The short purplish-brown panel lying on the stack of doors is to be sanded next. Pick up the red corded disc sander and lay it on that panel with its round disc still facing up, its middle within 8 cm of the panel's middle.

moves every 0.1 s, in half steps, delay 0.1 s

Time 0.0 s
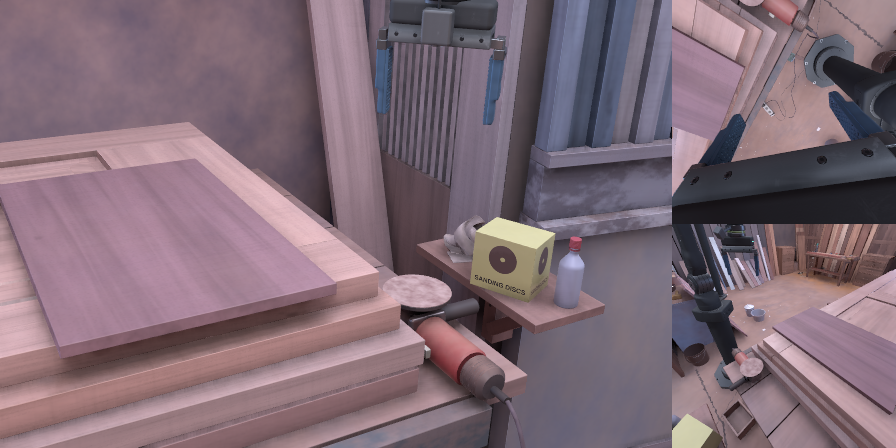C523 R531560467500600500596500472110

hold
R504508506500498500500
R509522516502496501500
R517544530504490501500
R526562541506484500500
R532576552508478501500
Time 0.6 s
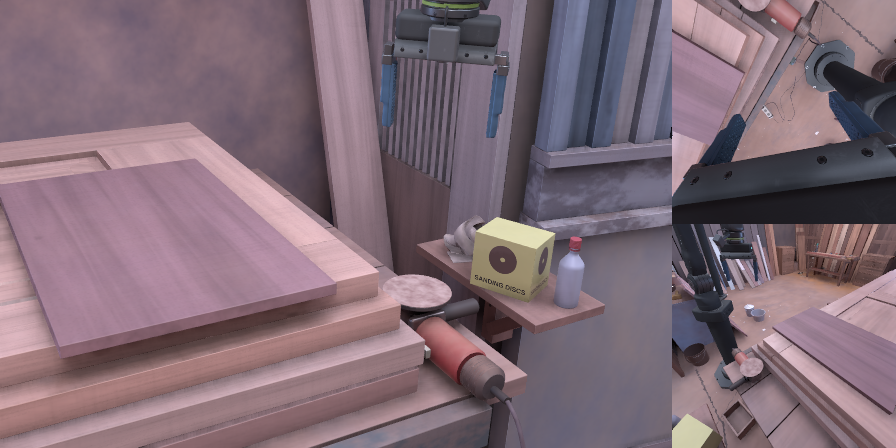C523 R534567471499600502597501477110

R533582555508474501496
R534586559511470500500
R534588559513466500491
R529588555515466501500
R528592553514466503490
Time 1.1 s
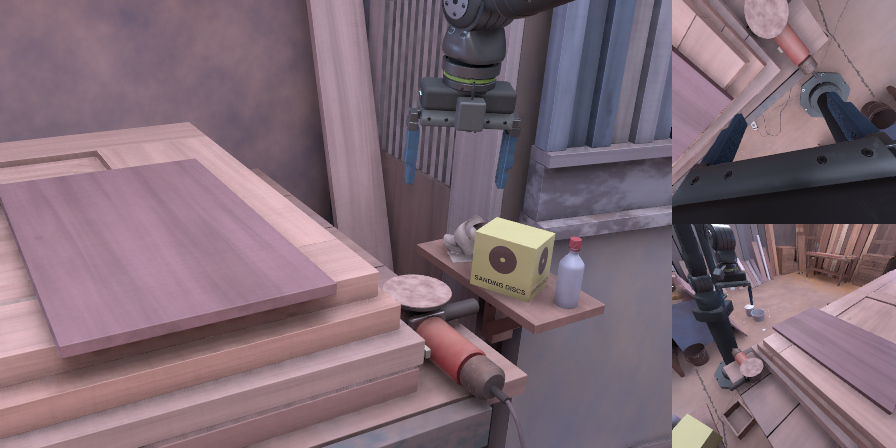C523 R543589486497599510600502504101

R524596551512464502500
R521596548513464500495
R516598544513466500500
R514598539512470502500
R508602537512474502500
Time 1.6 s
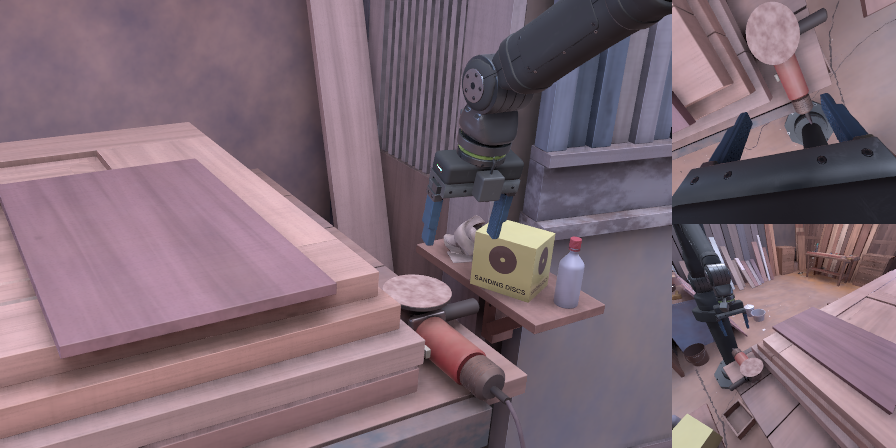C523 R548615499491598519594502535091

R506600532510478502500
R502592524506484500500
R498576516
R498558512
R497540508
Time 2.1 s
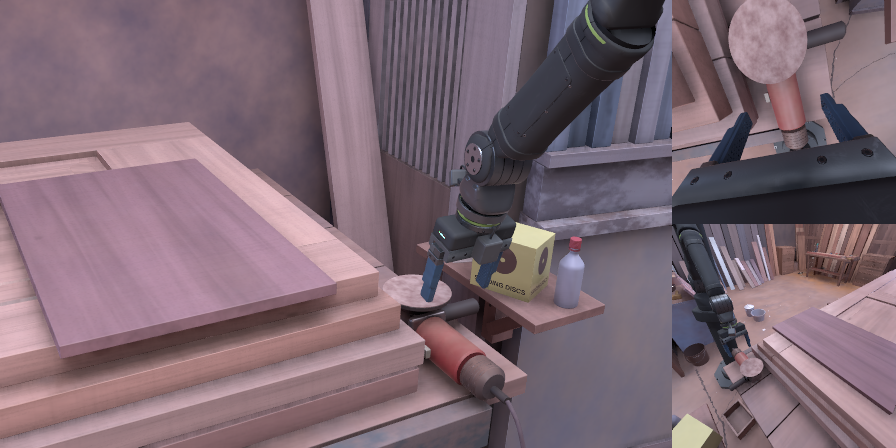C523 R549638506488597522588500548091

R499524504
hold
hold
R497502501
R494516506
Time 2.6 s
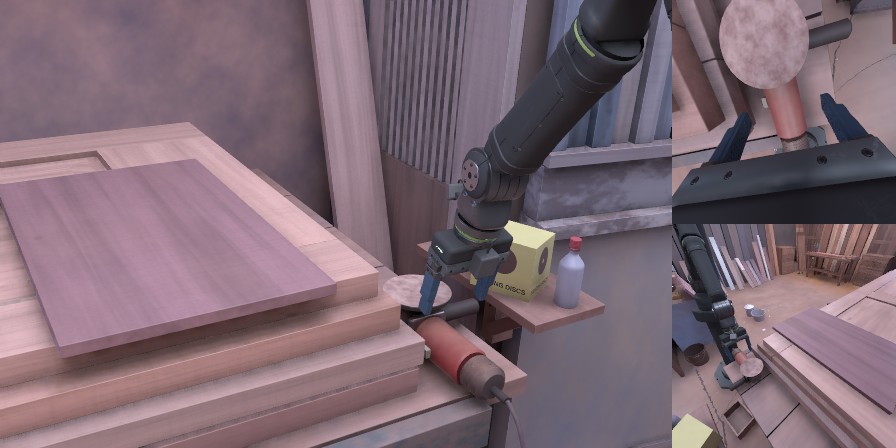C523 R549643506488597523588500548091

R489534513
R484558520
R481572523
R484572520
R490562516
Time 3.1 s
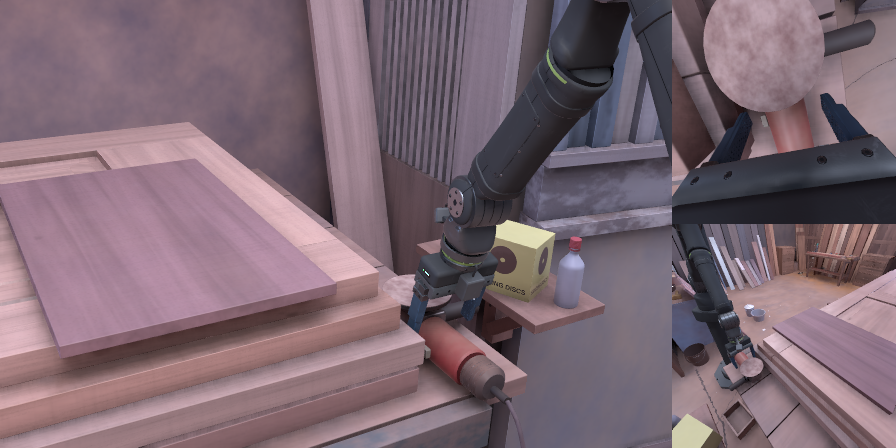C523 R545656511488597522588500548091

R494546511
R495530507
R497516503
hold
hold
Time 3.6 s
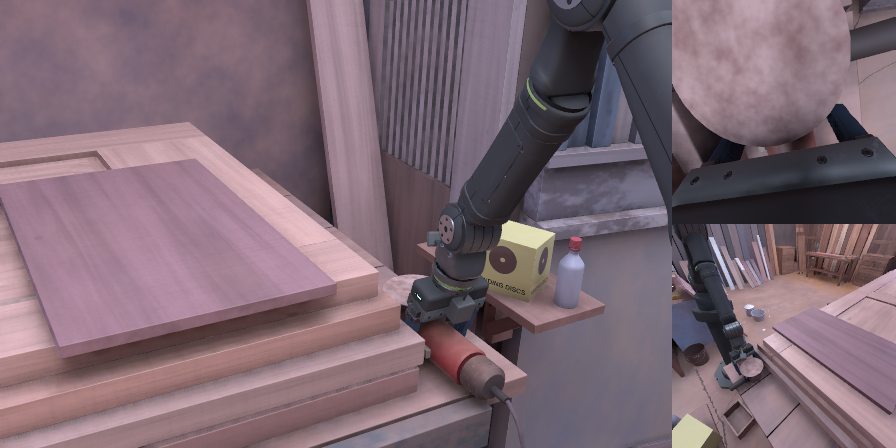C523 R544665513488597523588500548091

R500500500500500500460
R500500500500500500460
R500500500500500500460
hold
R500500500500500500460
R500500500500500500460
R500500500500500500490
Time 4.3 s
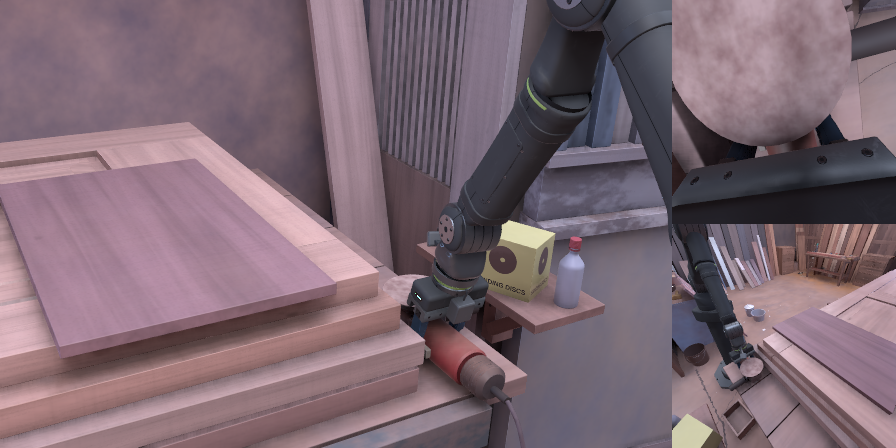C523 R544665513488597523588500548061

R500500500500500500490
R502500501500500500490
hold
hold
R500500500
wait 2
R500484500
R500466500
R499440502
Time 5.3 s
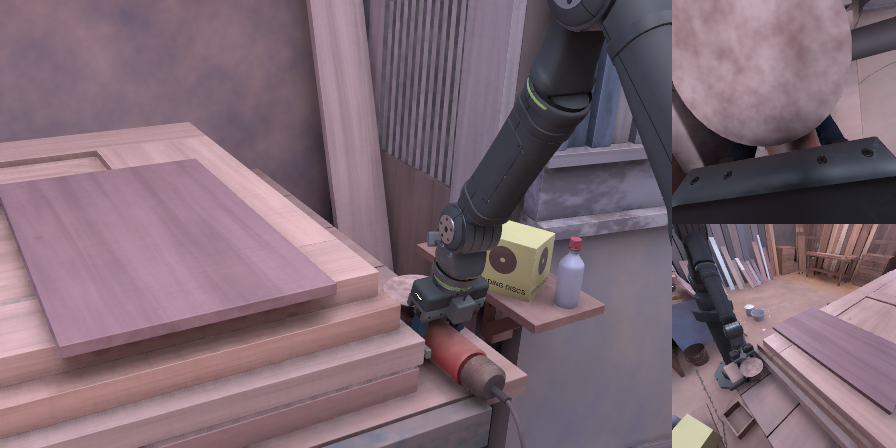C523 R544665513488597522588500548061

R499418502
R500390500
R500378500
R500376500
R499386502
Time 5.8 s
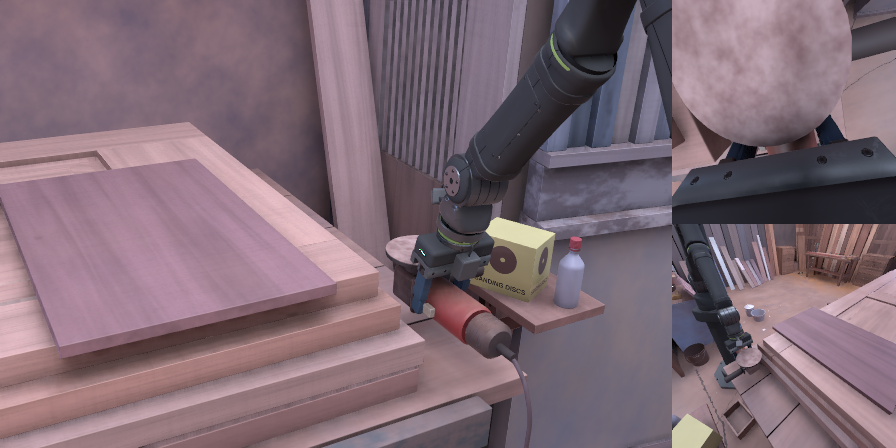C523 R544644513487597523588500548061

R497380501
R493382502
R477386504
R457394506
R440416508
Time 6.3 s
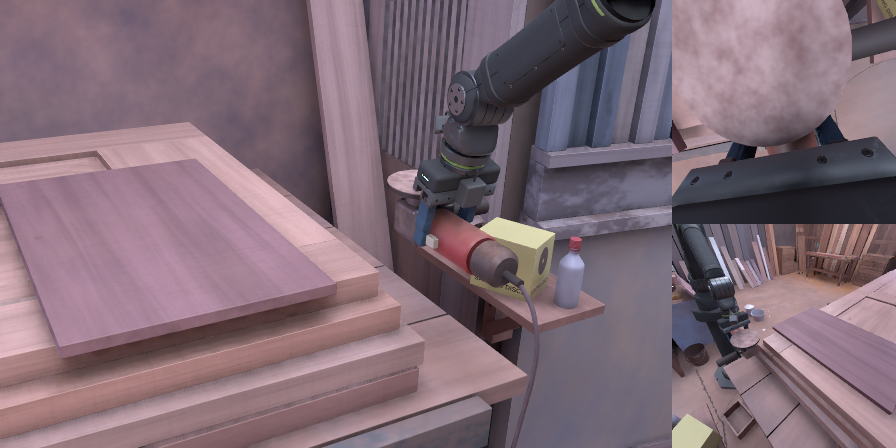C523 R542616513487597522588500548061

R431442507
R442468507
R460480505
R480486503
hold
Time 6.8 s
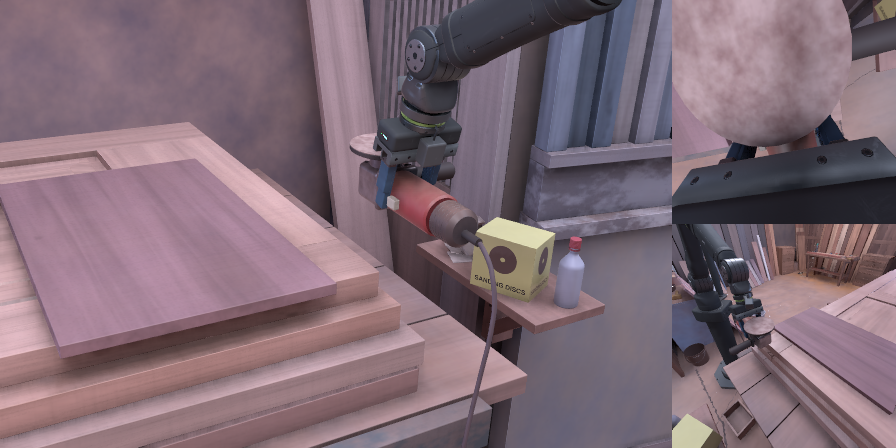C523 R527605515487597523588500548061

R501490498
hold
hold
hold
hold
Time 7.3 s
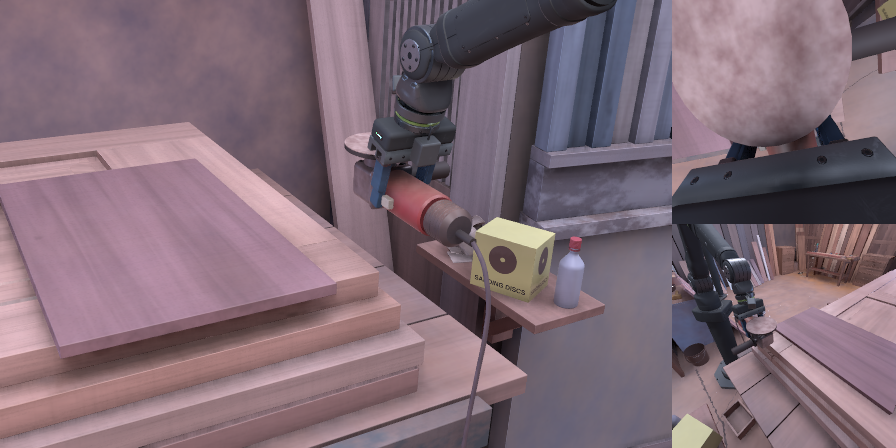C523 R526605515487596523588500548061

R503488499499500497500
hold
hold
R501490498
hold
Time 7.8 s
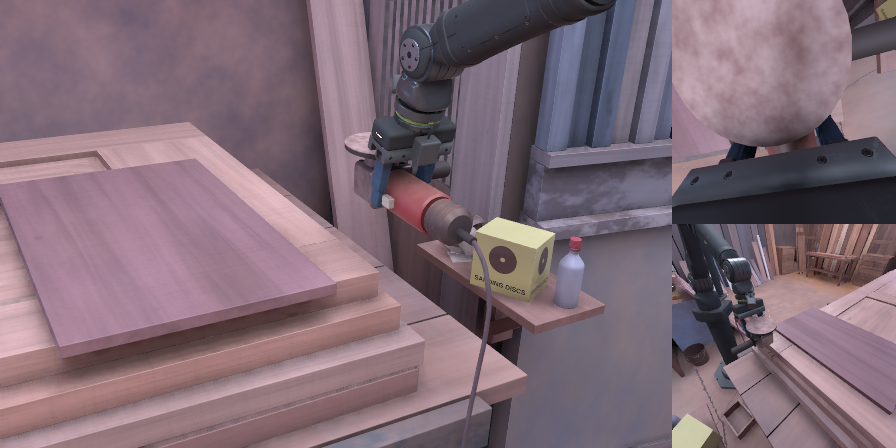C523 R526605515488597523588500548061

hold
hold
R482490498498496499500
R459490496498490499500
R430490494499484497500
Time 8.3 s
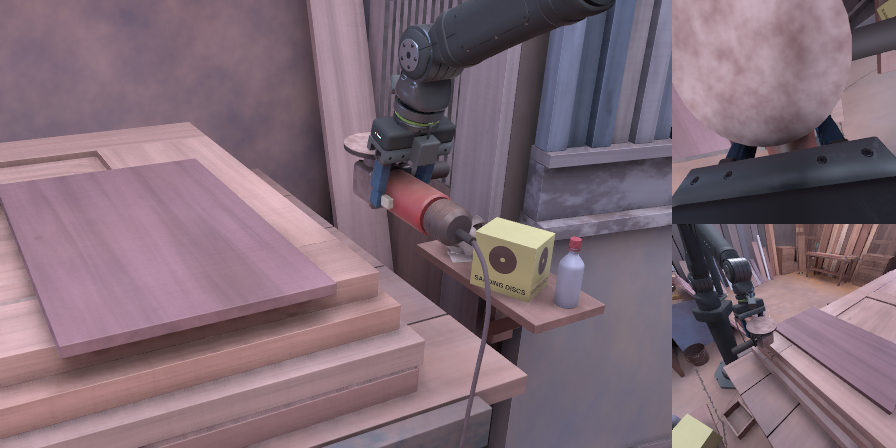C523 R525605515487597523587500549061

R410490491499478497500
R393488491500472500500
R388490491500466500500
R390490492500464500500
R395490492500462500500
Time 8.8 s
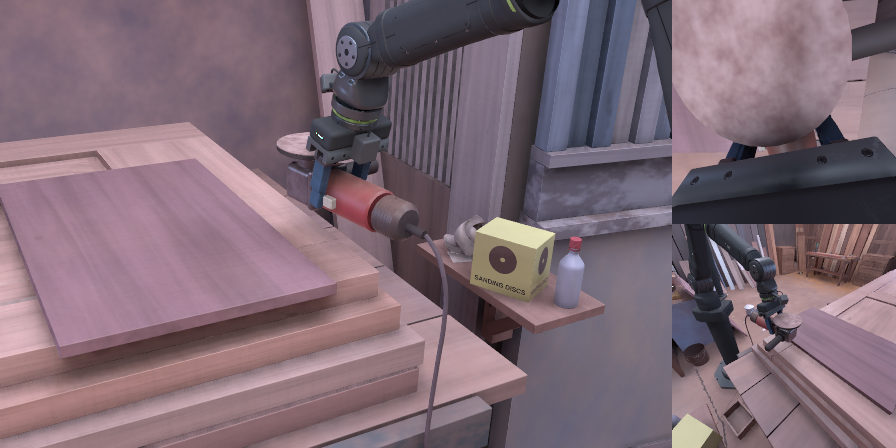C523 R501605513483597519574500567061

R399488491500462500500
R395488492500460500500
R399490491500462500500
R396490492500462500500
R392490493500462500500
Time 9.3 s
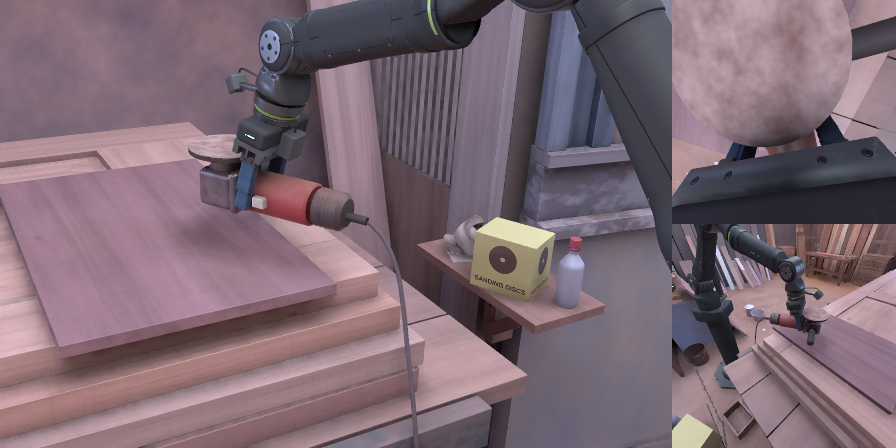C523 R472605511477597511545500589061

R388492493500464500500
R388500493500468500500
R389508496501472498500
R406518500503482499500
R425524502502490501500
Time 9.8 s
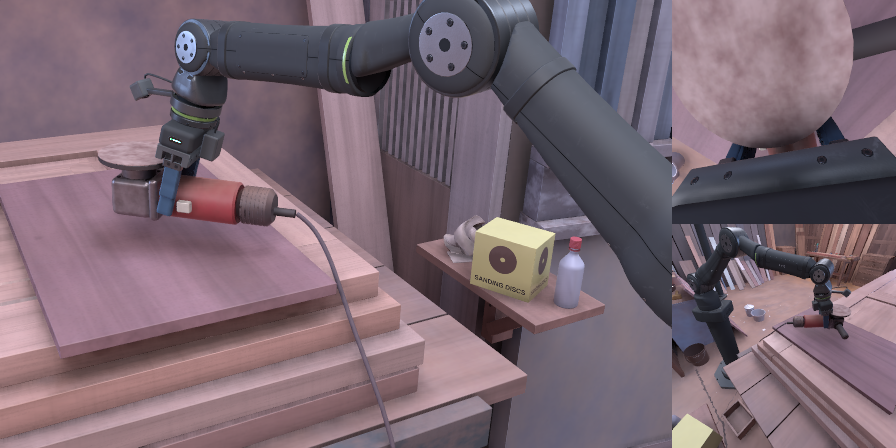C523 R443608509475597503516501599061

R452526504502494501500
R470526506
R485518507
R490512505
R494500504
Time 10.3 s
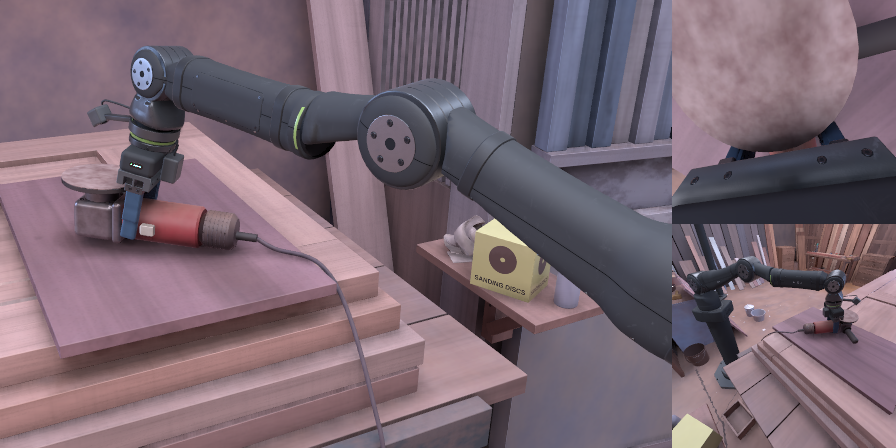C523 R431617510477597502511501599061

hold
hold
hold
hold
hold
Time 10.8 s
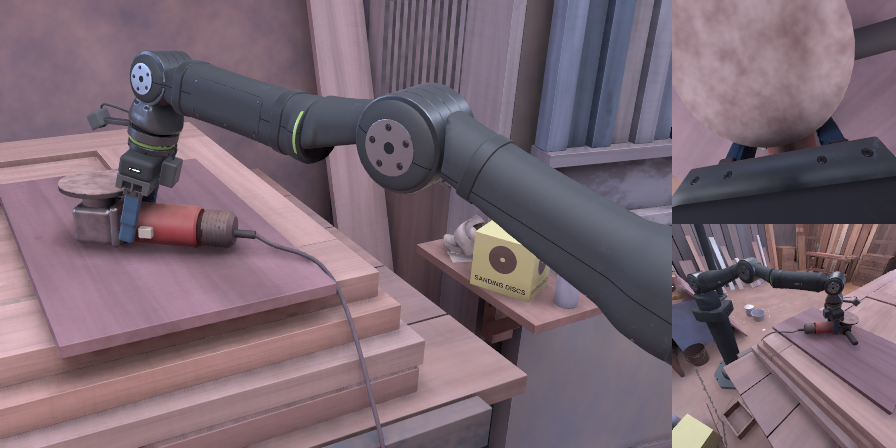C523 R431618510476597502511501599061

hold
hold
hold
hold
hold
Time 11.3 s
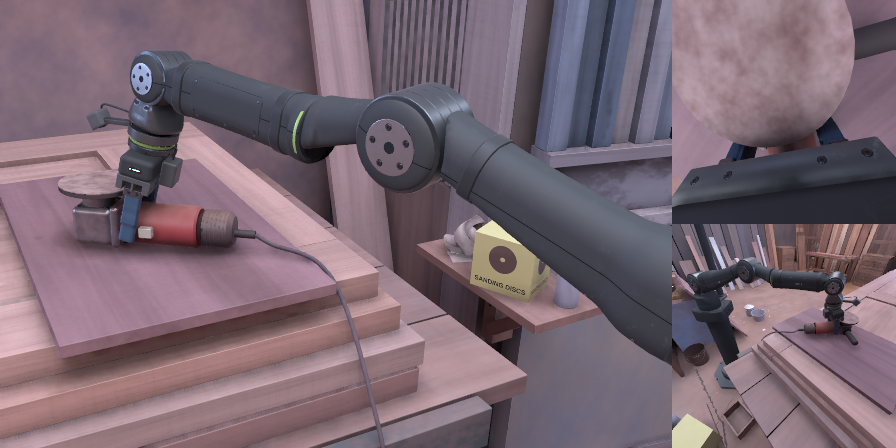C523 R431618510476597502511501599061

hold
R497506501501498504539
hold
R499506502501500503500
hold
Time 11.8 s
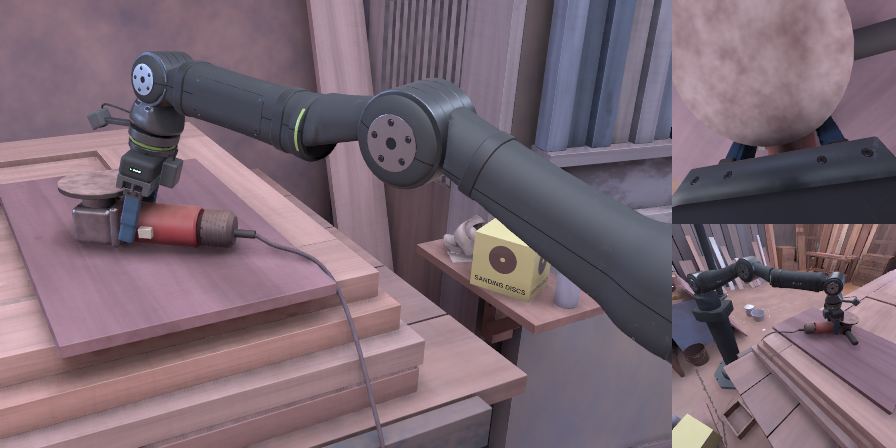C523 R431618510475597503511500599061

hold
R500502500
hold
hold
R503494499
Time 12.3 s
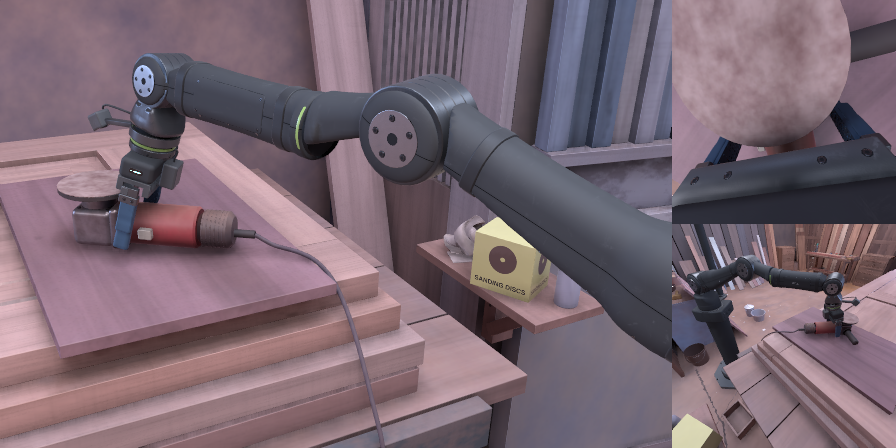C523 R431618510474597503511500599100

R507480498
R514460497
R521442495
R530430487
R542426477
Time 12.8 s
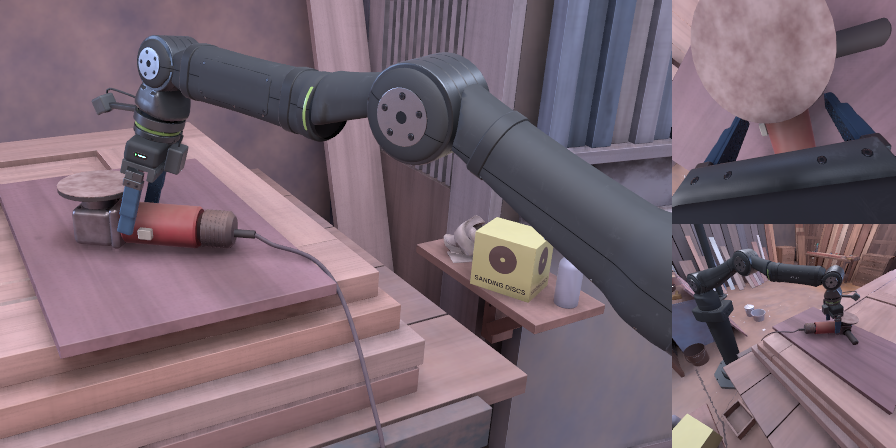C523 R433611509474596503511500599100

R550428469
R553436466
R548446466
R538456471
R530468477
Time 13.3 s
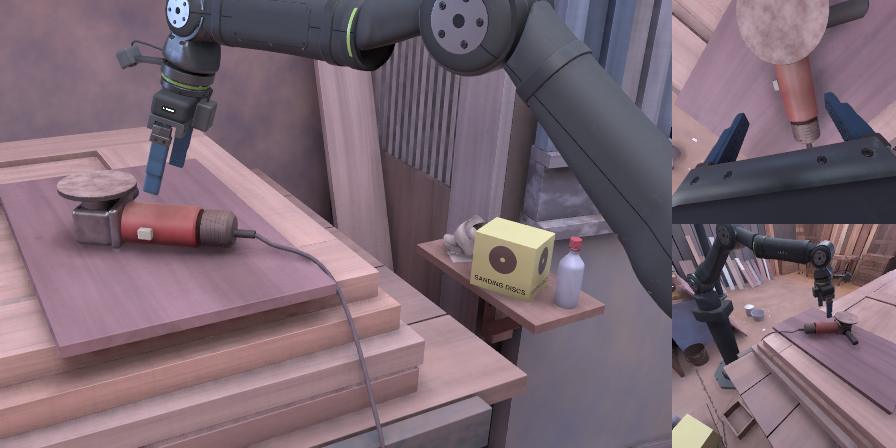C523 R445593502474596503511500599100

R523478485
R513486492
hold
hold
hold
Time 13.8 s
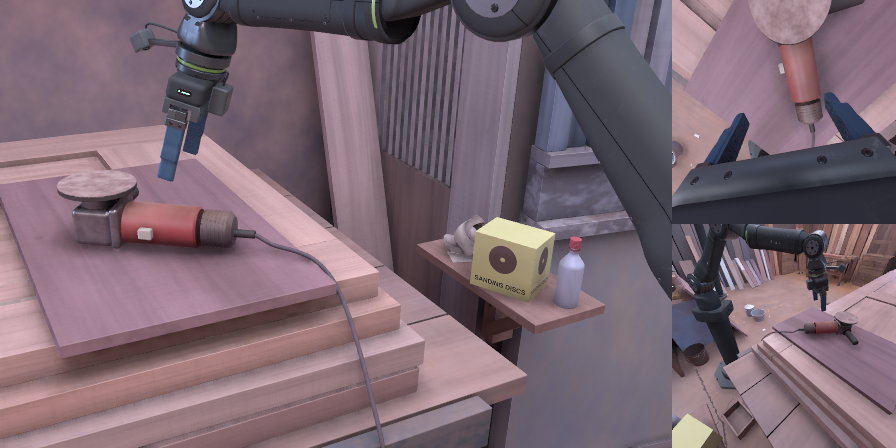C523 R450588498474597503511500599100

hold
hold
hold
hold
hold
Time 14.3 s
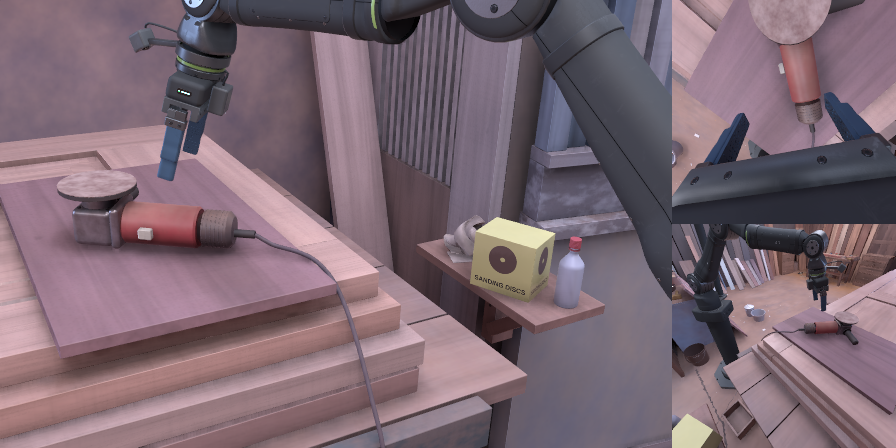C523 R450588498474597503511500599100

hold
hold
hold
hold
hold
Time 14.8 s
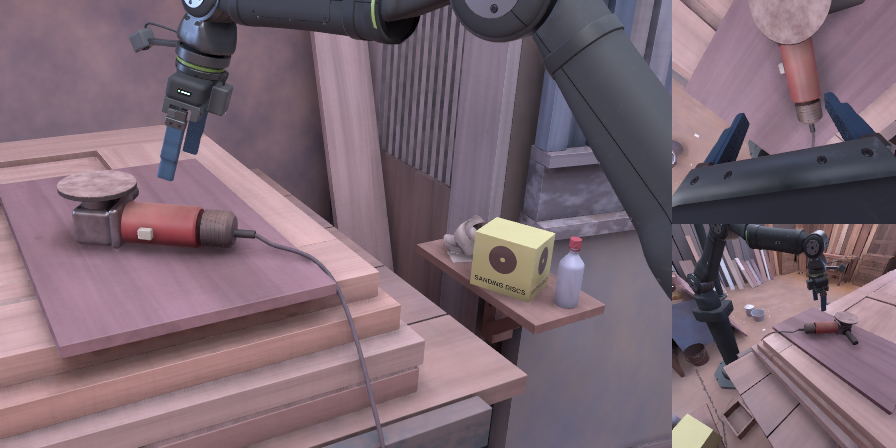C523 R450588498474597503511500599100

done
